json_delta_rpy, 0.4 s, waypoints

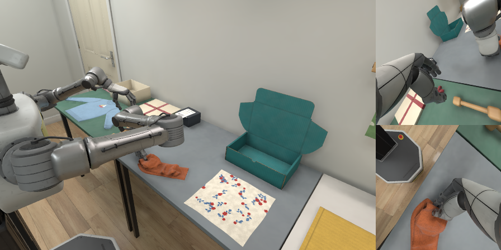R 481 18 21, 8 -74 -67, -7 67 -74, 2, tips 16 37 135, 25 54 136, 6 55 136, -11 59 131. L 543 324 173, 14 -11 -98, -78 60 -17, 56, tips 13 -14 134, 24 -86 135, 7 -87 135, -11 -87 132. Base. Camera 132 -784 724, 53 68 -51, 79 -61 1

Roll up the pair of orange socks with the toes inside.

{"right": {"position": {"x": 3.1, "y": -10.2, "z": 16.6}, "rotation": {"roll": 21.1, "pitch": 2.4, "yaw": 3.8}, "grip": 0.00, "thumb": {"thumb_x": 4.0, "thumb_y": 33.3, "thumb_z": -13.2}, "index": {"index_x": -4.9, "index_y": -17.9, "index_z": -8.3}, "middle": {"middle_x": -0.9, "middle_y": -10.7, "middle_z": -5.2}, "ring": {"ring_x": 0.0, "ring_y": -7.5, "ring_z": 0.0}}, "left": {"position": {"x": 0.1, "y": 0.7, "z": -0.3}, "rotation": {"roll": -0.1, "pitch": 0.0, "yaw": 0.0}, "thumb": {"thumb_x": 0.4, "thumb_y": 0.0, "thumb_z": 0.0}, "index": {"index_x": 0.1, "index_y": -0.6, "index_z": -0.2}, "middle": {"middle_x": -0.5, "middle_y": -0.5, "middle_z": -0.3}, "ring": {"ring_x": -0.4, "ring_y": -0.9, "ring_z": 0.4}}, "base": {"forward": 0.0, "left": -0.1, "turn_left": 0.0}}
